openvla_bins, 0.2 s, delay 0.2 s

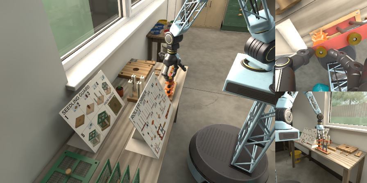R 221 -103 1247, 3 79 62, 73 -44 52, 33, tips 0 -29 176, 30 120 161, 0 27 178, -30 124 157. Camera 877, -3 -79 -61

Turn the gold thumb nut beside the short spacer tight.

128 128 128 128 128 128 17 128 134 125 128 127 129 128 117 123 128 125 130
